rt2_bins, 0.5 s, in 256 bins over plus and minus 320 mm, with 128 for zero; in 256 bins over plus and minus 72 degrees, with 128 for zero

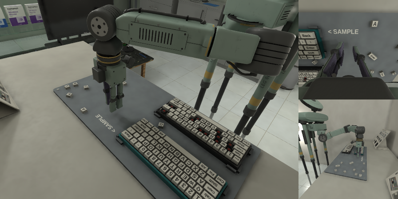R 749 -73 64, -1 0 -100, 14 -99 0, 26. Camera 949 334 440, -51 -59 -62, -79 60 8

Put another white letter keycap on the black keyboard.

0 154 105 127 128 128 128 200
